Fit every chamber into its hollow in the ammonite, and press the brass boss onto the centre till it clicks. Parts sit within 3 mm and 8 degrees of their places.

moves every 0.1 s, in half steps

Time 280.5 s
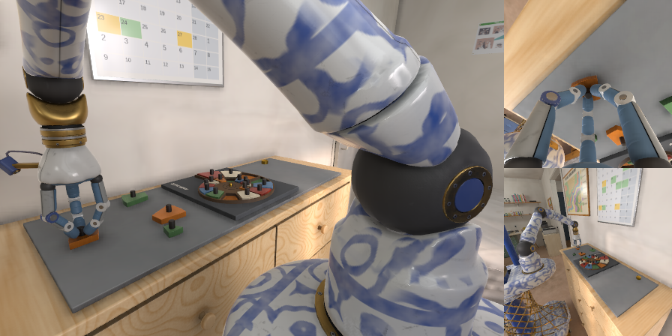C515 R422557354499600500537501593009t500488647i511506648m489506647e476460302

R500498500t500508496i490494494m511494494
R500490500t500507497i492496495m509495495
R503480501t500506497e503498493
R512464507500496500500
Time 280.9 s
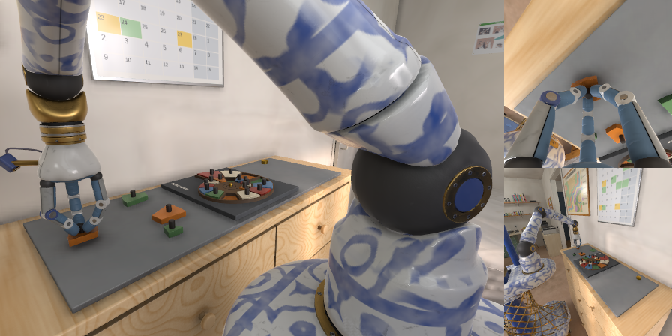C515 R422555355499600500537501593007t500489646i510506646m490506647e476460302

R523454513500488500500
R546450529500478500500
R568456544499470498500
R589468558499460498500t500507497i492495496
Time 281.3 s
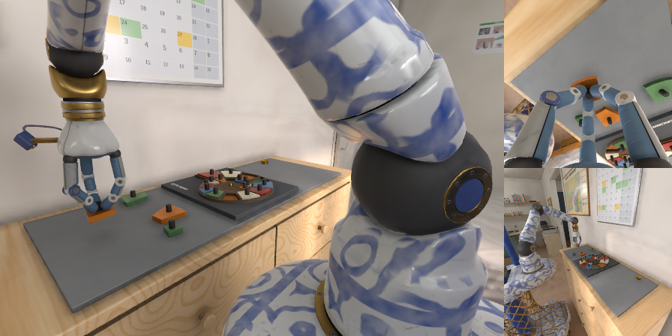C515 R431546360499600500524501597007t500489646i511506646m490506647e483453304

R604484570501454497500t500508496i491494494m510494494
R611494573502450499500i489494494m511493494
R611498573500448500500t500509496
R613500572499448498500e542478544
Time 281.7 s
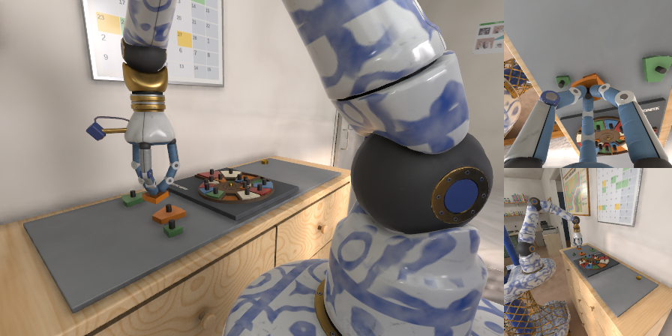C515 R453543375498600500489500599007t500489646i510506646m490506647e495445314

R612500574501450497500e535484542
R611500573502450499500e536486543
R610500571502450499500e534490544
R593504560500458500500
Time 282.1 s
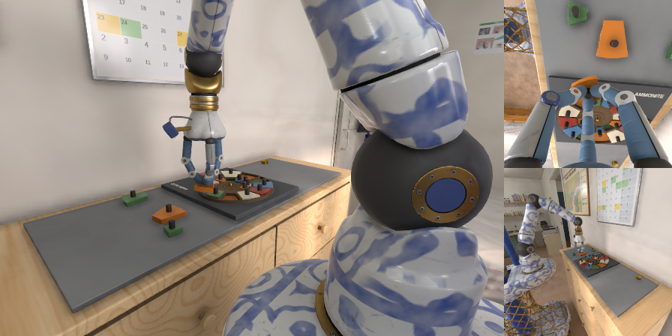C515 R476543390499600500455499589007t500489646i510506646m490506647e503442323

R569510546499468498500
R540520528501480497500
R522528514502490499500
R508526504502496499500
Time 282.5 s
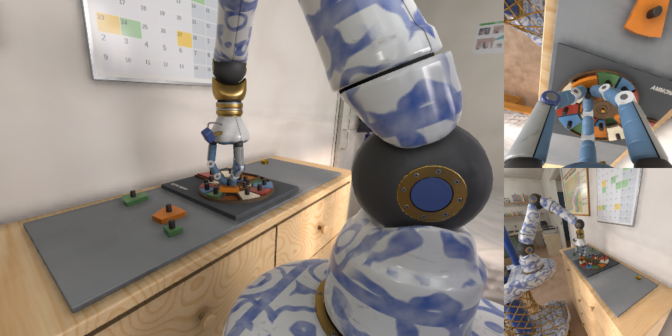C515 R486547396499600500441500581007t500489646i510506646m490506647e503442329

R503516501
R499510498
R499506498
hold
